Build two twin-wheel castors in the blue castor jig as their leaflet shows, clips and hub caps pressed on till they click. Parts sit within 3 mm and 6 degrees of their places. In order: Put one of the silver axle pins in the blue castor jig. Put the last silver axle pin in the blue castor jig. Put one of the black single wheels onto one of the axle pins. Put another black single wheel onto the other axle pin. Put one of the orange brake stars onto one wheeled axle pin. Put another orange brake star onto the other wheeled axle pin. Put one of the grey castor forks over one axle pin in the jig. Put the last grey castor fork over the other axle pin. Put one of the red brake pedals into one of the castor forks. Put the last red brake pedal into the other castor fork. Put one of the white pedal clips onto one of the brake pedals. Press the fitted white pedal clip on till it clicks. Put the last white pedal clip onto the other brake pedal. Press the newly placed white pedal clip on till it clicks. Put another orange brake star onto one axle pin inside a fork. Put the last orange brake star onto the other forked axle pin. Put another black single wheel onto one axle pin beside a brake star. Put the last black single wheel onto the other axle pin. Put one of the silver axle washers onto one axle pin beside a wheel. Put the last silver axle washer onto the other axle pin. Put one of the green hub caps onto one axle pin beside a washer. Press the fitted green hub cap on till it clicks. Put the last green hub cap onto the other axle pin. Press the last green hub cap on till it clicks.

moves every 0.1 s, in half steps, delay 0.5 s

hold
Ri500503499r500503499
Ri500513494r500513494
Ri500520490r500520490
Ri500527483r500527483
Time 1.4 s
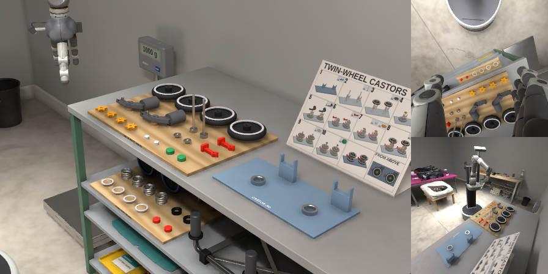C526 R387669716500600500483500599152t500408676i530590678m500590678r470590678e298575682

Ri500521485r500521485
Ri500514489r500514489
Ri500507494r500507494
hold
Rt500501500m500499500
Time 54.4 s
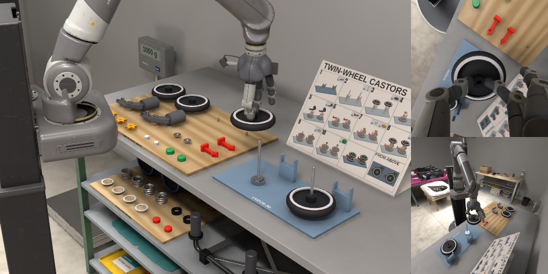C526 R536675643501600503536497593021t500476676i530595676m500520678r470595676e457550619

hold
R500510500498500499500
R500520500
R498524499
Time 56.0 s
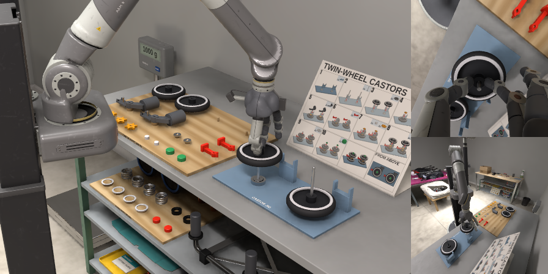C526 R540697629499600502536499593021t500476676i530595676m500520678r470595676e471559617

hold
hold
R500498500t500504499m500494498
Rt500501500m500499500
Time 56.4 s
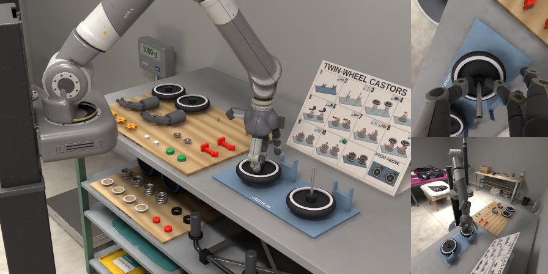C526 R540709629499600501536499593021t500476676i530595676m500520678r470595676e478564617

R500496500t500498500m500501500
R500494500t500497500m500502500
R500478500t500496500m500503500
R500458500500498500500t500492500i500508496m500509500r500509496
R500430500500496500500t500492500i500517491m500510500r500517491
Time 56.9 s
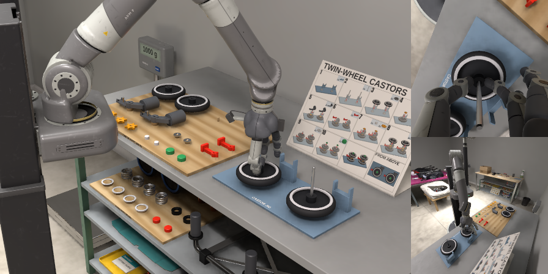C526 R540711629500600502536499593022t500475676i530595676m500520678r470595676e478565617

R498410501500494500500i500517490r500520488
R495406505500494500500i500516489r500518487
R489418509500494500500i500514490r500513490
R469442531499494502500i500511492r500509493
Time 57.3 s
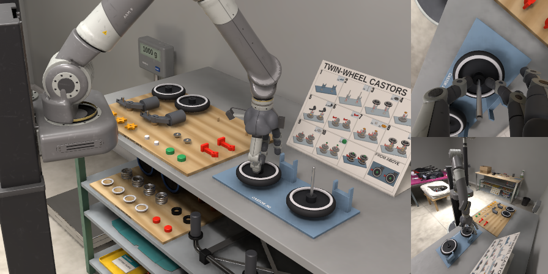C526 R540708629500600502536499593027t500472676i530595676m500523678r470595676e477564617

R444468553499492502500
R428490567500492500500i500502498r500502498
R422506574500492500500i500501499
R422516574499492502500i500503497
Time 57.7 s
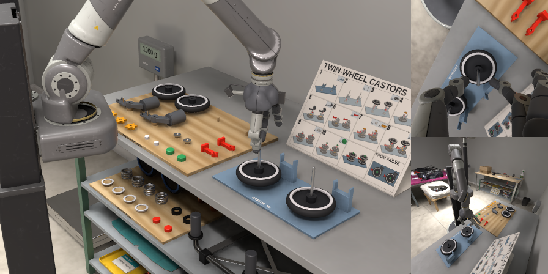C526 R539691629501600502532498595044t500465676i530613666m500532678r470615665e466556616

R421518576499492502500
R419518575500492500500
R419518575500492500500
R419518575502492501500
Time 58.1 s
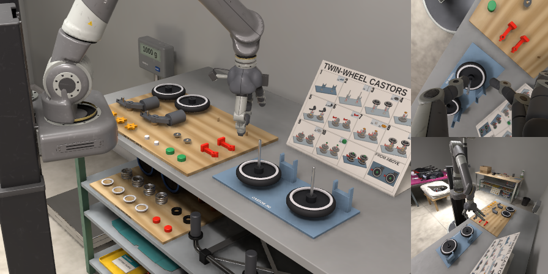C526 R529682639501600502527498596045t500465676i530623659m500533678r470624658e455550618

R422518574502492501500
R420518574499492502500
R419518575499492502500
R419518577502492501500
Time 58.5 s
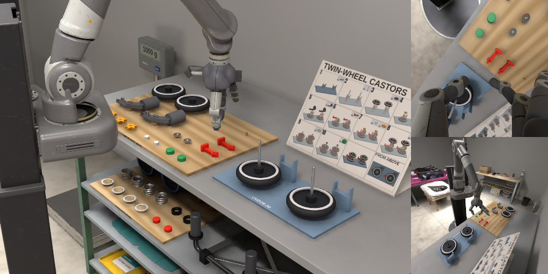C526 R511686656501600501521499598045t500465676i530622659m500533678r470624657e448547623

R420518574502492501500
R420518574502492501500
R421518576502492501500
R419518575500492500500
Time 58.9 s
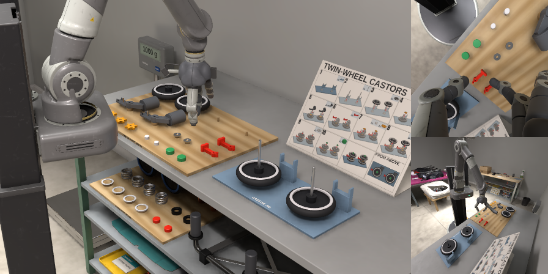C526 R491690675500600501514499599045t500465676i530622659m500533678r470624657e445547629

R419518575500492500500
R419518575502492501500
R421518576502492501500
R420518574502492501500
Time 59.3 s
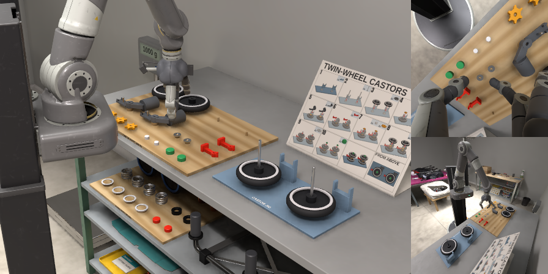C526 R474695692500600501508499600045t500465676i530622659m500533678r470624657e443548636

R420518574502490501500
R420518574502490501500
R420518574500492500500
R419516575500492500500
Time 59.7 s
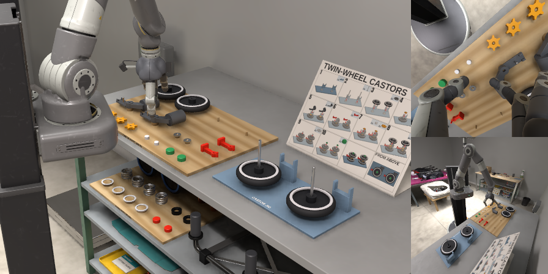C526 R456699709501600501502499600045t500465676i530622659m500533678r470624657e441551648

R421516576502492501500
R422518574502492501500
R422518574502492501500
R422520572502492501500
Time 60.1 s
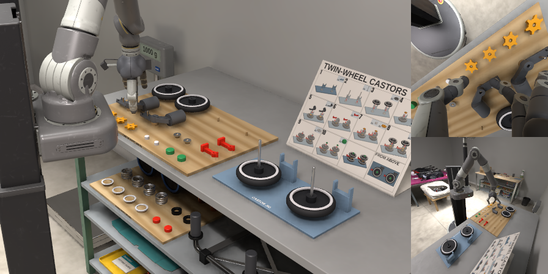C526 R438703725501600501496499600045t500465676i530622659m500533678r470624657e437556660

R428520565502492501500
R448522548502494501500
R469520529
R488512513
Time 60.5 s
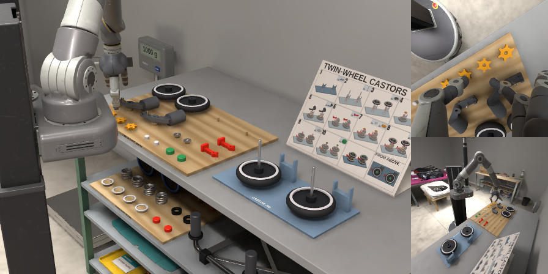C526 R421707742501600501490500599045t500465676i530622659m500533678r470624657e431564673

R497504503
hold
hold
hold
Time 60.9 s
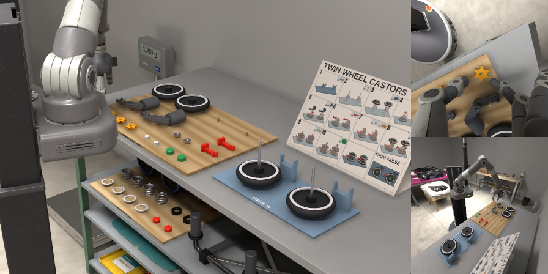C526 R407712755501600501485500599045t500465676i530622659m500533678r470624657e425573684

hold
R501512498
R501526498499498502500
R501528498
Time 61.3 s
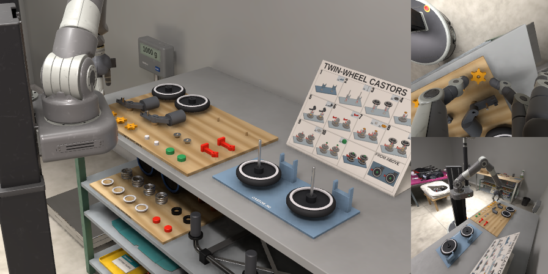C526 R406713756500600501485499599045t500465676i530622659m500533678r470624657e424575686

R500520500500500500500
R498510499
hold
hold
hold
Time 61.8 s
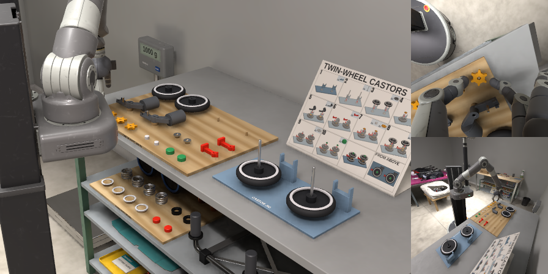C526 R406715755500600501484499599045t500465676i530622659m500533678r470624657e424576687

Rt500506500i500502498m500494500
hold
Rt500506500m500494500
Rt500506500m500494500
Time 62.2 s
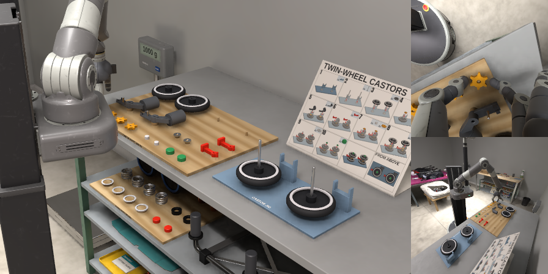C526 R406718755500600501484499599045t500465676i530622659m500533678r470624657e424578688

Rt500506500m500494500
Rt500506500m500494500
Rt500502499m500497499
Rt500504498i500501499m500493497r500497503
R500492500i500498502r500493506
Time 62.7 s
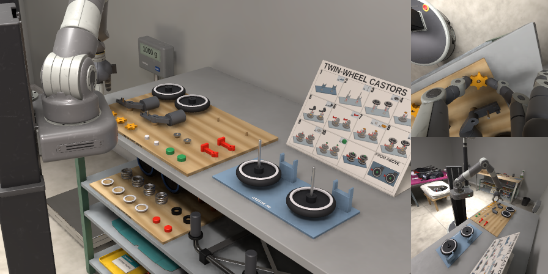C526 R406718755500600501484499599034t500470676i530621660m500527678r470624657e424578688

R500478500i500496503m500495498r500493506
R508456492t500503499m500496499r500493505
R518434480r500494504
R534426466i500496503r500494504
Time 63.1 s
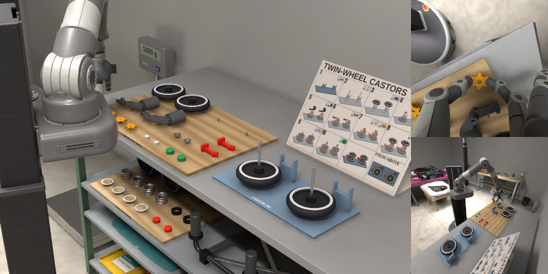C526 R406718755500600501484499599028t500473676i530621660m500524679r470624657e424578688

R554434446i500495503r500496503
R567450435
R573462429i500496502
R574472425
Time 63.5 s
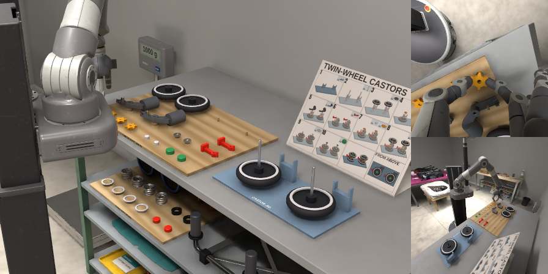C526 R407711754500600501484499599027t500473676i530617664m500523678r470616664e424575686

R577480423t500504499i500498502m500494498r500498501
R579486422i500498502r500497502
R579488422i500497502r500496502
R579488424i500496502r500497502
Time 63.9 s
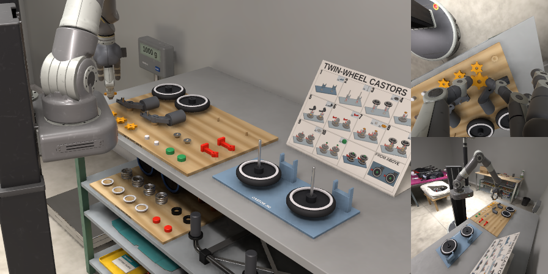C526 R419698742500600502484498599027t500473676i530612667m500523678r470611667e429562672

R577490423498502499500r500497502
R577490423
R577488423
R579488422r500501500
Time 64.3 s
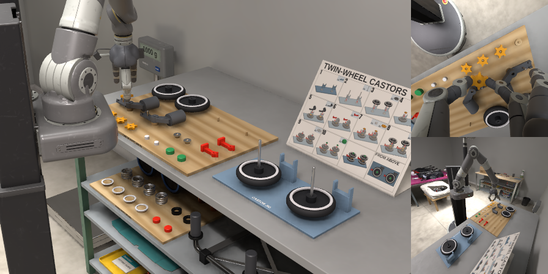C526 R434694728500600502484498599027t500473676i530610668m500523678r470609668e435554657

R579490424r500501500
R579490424
R577490423r500501499
R577490423
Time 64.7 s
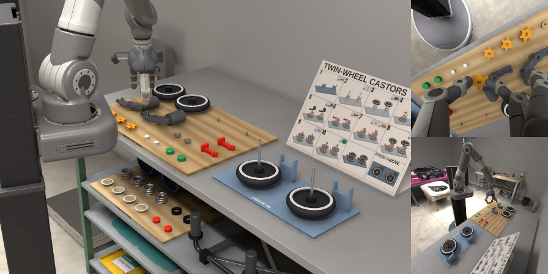C526 R451692710500600502485498599027t500473676i530606670m500523678r470606671e437549645

R577488422
R577490422r500499500
R577490423
R579488424
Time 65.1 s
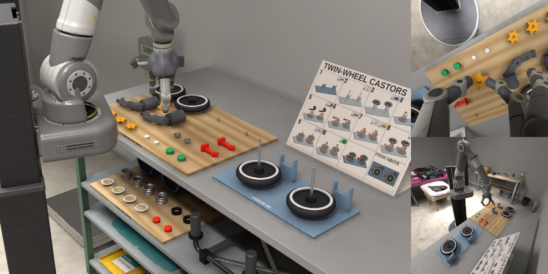C526 R471689691500600502485498599027t500473676i530606670m500523678r470607671e438546634

R579488424
R579490424498502499500
R577490423
R577490423
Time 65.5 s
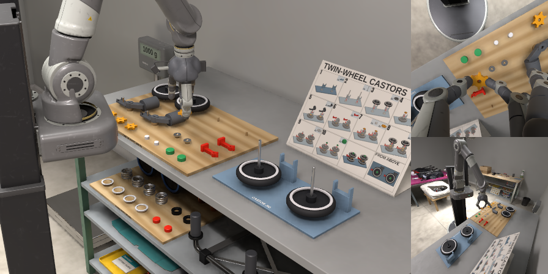C526 R485687676500600502485498599027t500473676i530606670m500523678r470607670e440545627

R577490423
R579490422
R579490424m500495499e532512488
R579488424
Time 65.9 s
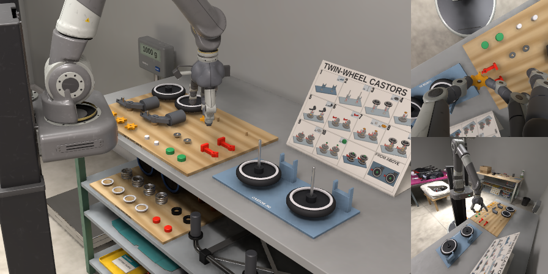C526 R503685659499600501485498599027t500473676i530606670m500523678r470606670e444545622

R577488423
R577490422i500501500
R577490422m500494498
R579490424m500495498
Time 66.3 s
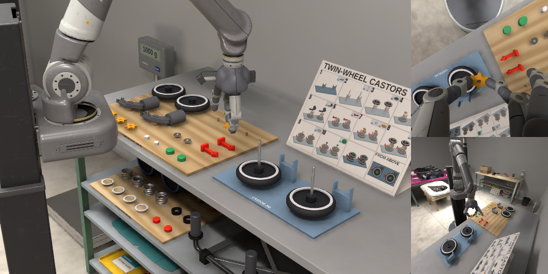C526 R522682640499600501485499599027t500473676i530606670m500523678r470606670e450547617

R577490423t500503499i500501499r500502499
R577490423i500502499m500496499r500503498
R577490423i500502498
R576496425499502498500i500502499r500502499
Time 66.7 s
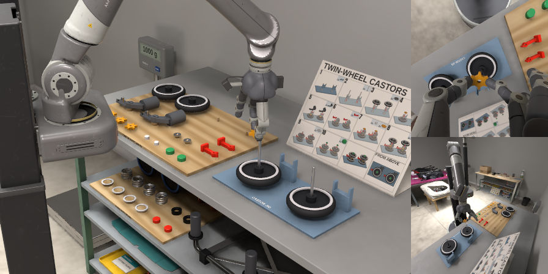C526 R537680625499600501485499599027t500473676i530606670m500523678r470606670e459551613

R573504429
R559514443m500494498
R535524462t500504499i500499501r500499501
R515522483i500498501r500498501
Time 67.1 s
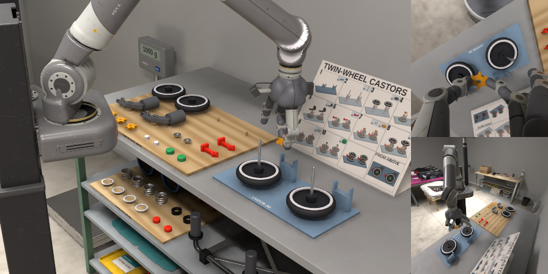C526 R554678608499600501486499599027t500473676i530608670m500523678r470607670e470558607

R505510495m500495499r500497501
Rt500503499r500499500
Ri500501499r500502499
Ri500502499
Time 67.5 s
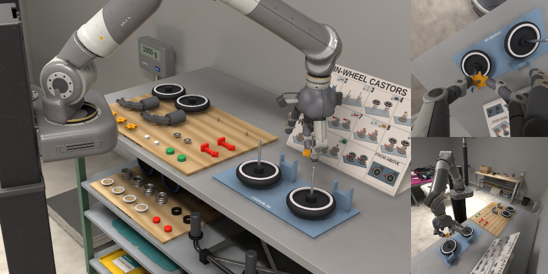C526 R570679591499600501486499599027t500473676i530610668m500523678r470610668e480567601

R500506500r500502499
R501516498
R501524498
R499524498500498500500
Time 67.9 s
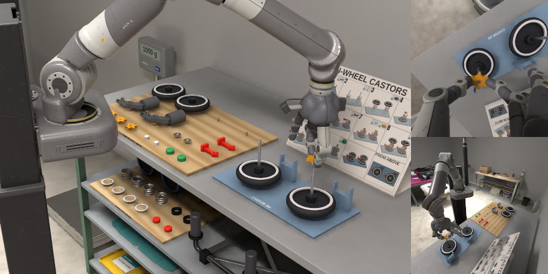C526 R571681590500600501486499599027t500473676i530608670m500523678r470607669e483570600

R498526499
R500534500
R500548500
R500564500
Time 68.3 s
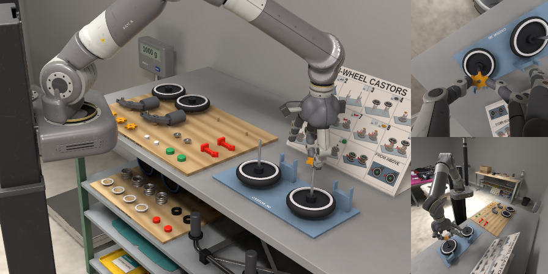C526 R572684590500600500486500599027t500473676i530610668m500523678r470610668e483571600

R500566500
R500560500
R500546500
R500528500
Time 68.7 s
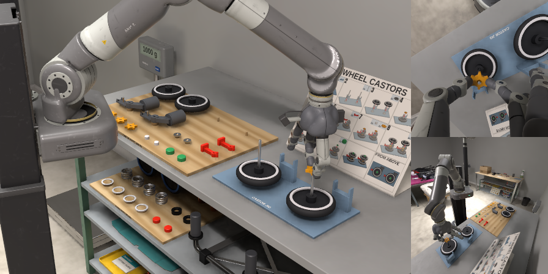C526 R571691590500600500485500599027t500473676i530610668m500523678r470610668e485573599

R500514500
hold
hold
hold
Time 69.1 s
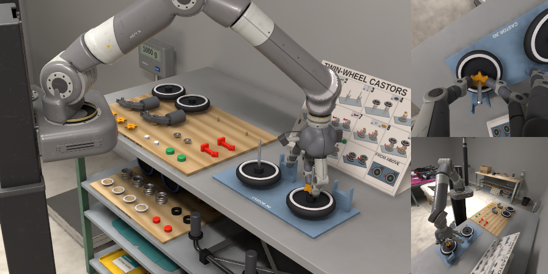C526 R571705590500600501486499599027t500473676i530610668m500523678r470610668e490579598

Rt500502499m500498499
R500498500t500500499m500499500
R500496500t500498500m500502500
R500494500t500497500m500503500
R500480500500498500500t500496501m500504500
R499458502500496500500t500492500i500504497m500508500r500504497
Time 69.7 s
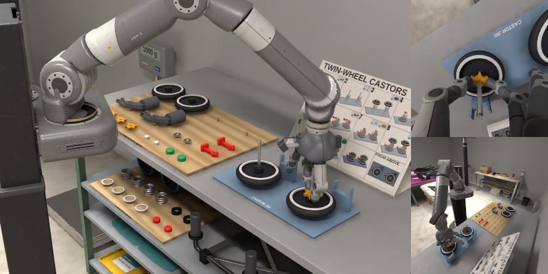C526 R571707590500600500485500599027t500473676i530610668m500523678r470610668e491581598

R498430501500492500500t500494500i500509493r500509493
R498410501502488501500i500511492r500511492
R492402508501486502500i500510492r500509493
R478410519499484502500i500506495r500506495
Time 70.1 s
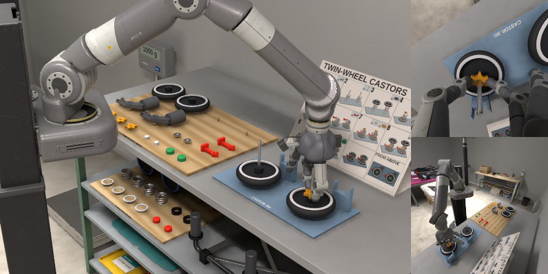C526 R571707590500600500485500599030t500472676i530610668m500525678r470610668e491580598

R455432542500484500500r500504497
R436456561499486502500i500504496
R424480573499486502500r500501499
R419498575499484502500
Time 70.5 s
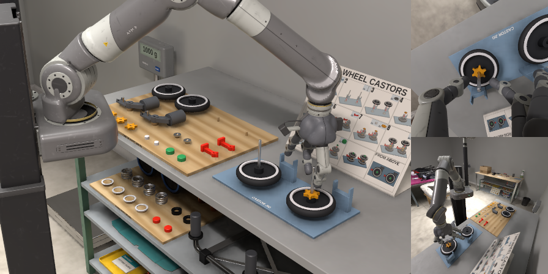C526 R571695590500600501481500598043t500466676i530616664m500532678r470615664e486574598

R419510575499484502500i500505496
R419516575501484502500
R421520576501484502500i500503497r500503497
R422522574500484500500
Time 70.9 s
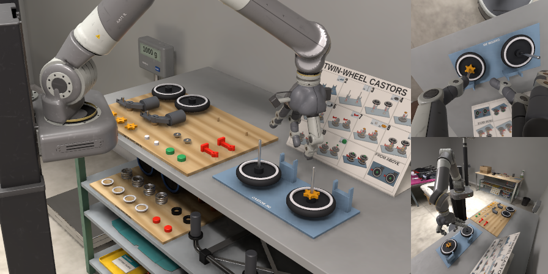C526 R562677598500600501468499595045t500465676i530621660m500533678r470625657e475562602

R420522574500484500500r500503497
R420522574501484502500
R422522574501484502500r500503497
R422522574502484501500r500503497
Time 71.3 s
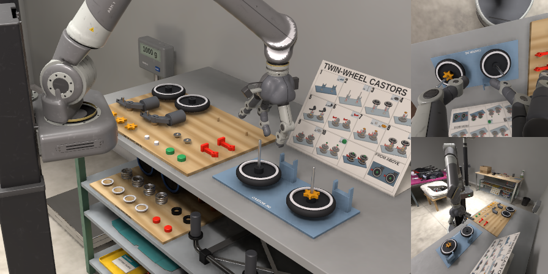C526 R545679615500600501457499590045t500465676i530624657m500533678r470620661e463554607

R420522574500484500500r500503497
R420522574499484502500r500503497
R422522574501484502500
R422522574502486501500
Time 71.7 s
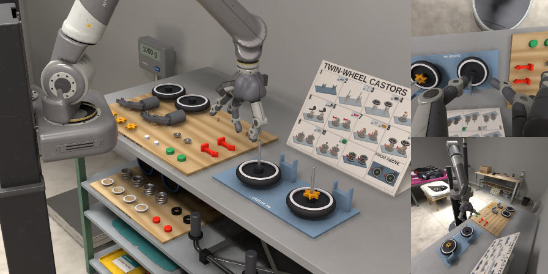C526 R529683629500600500447500585045t500465676i530625657m500533678r470619662e455549612

R420522574502484501500
R420522574501484502500
R422522574499484502500r500506495
R424522575500484500500
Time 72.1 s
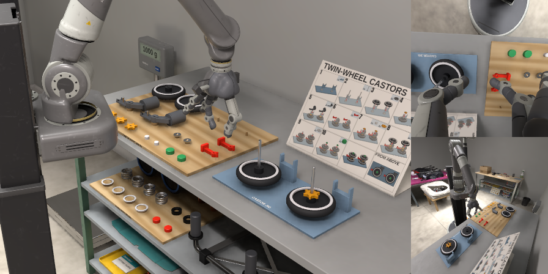C526 R512688646500600500437500578045t500465676i530625657m500533678r470617664e450547618

R420522574502484501500
R420522574502484501500r500505496e496508545
R422522574502484501500r500505496e495510550
R422522574502484501500r500505496
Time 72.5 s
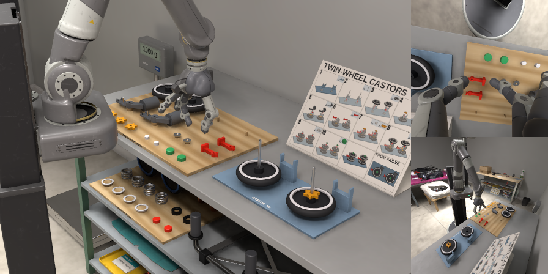C526 R492694664499600500428499569045t500465676i530625657m500533678r470616665e447547623

R422522574501484502500r500504496
R422522574501484502500
R420522572502484501500r500503497
R420522574502484501500
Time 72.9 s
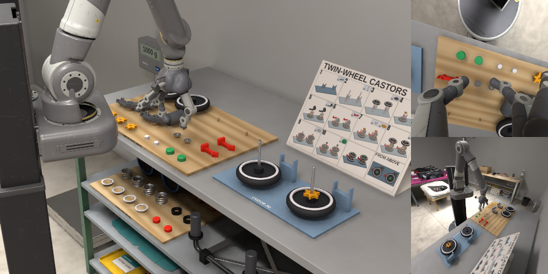C526 R477698679499600500421499561045t500465676i530625657m500533678r470618663e447548633

R425524571500486500500
R433524565500486500500r500504496
R450524548502488501500
R467522528502492501500
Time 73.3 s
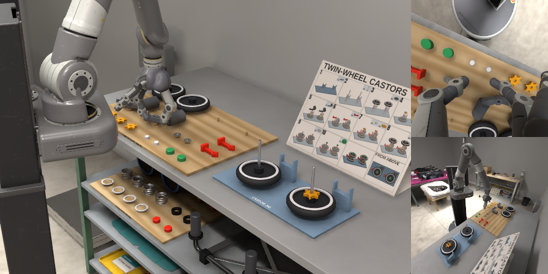C526 R460703695499600500414499551045t500465676i530625657m500533678r470622659e446552645

R487514511r500503497
hold
Rr500503497
hold
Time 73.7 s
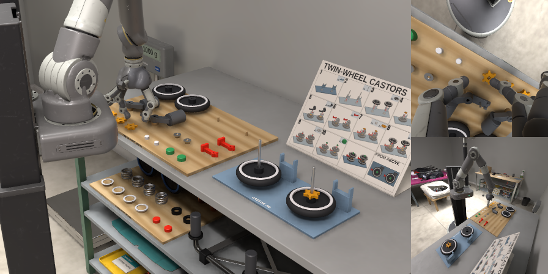C526 R441709713499600499408499539045t500465676i530625657m500533678r470622659e443557659

R500502500
R500514500r500503497
R502528499501500502500
R502530499
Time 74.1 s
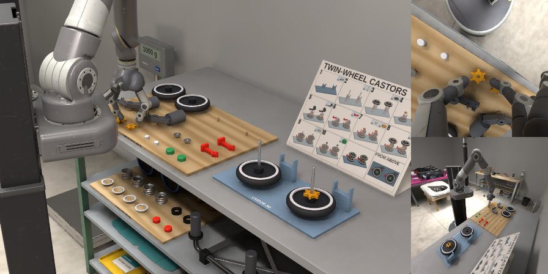C526 R437712717499600500407499536045t500465676i530625657m500533678r470621660e442560663

R501522498r500503497
R500510500
Rr500503497
Rr500503497
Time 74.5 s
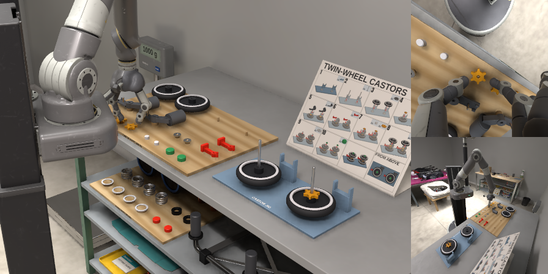C526 R437713717499600500407499536045t500465676i530625657m500533678r470621661e443561664

Rr500503497
Rt500504500m500495500r500507494
Rt500505500m500494500
Rm500494500
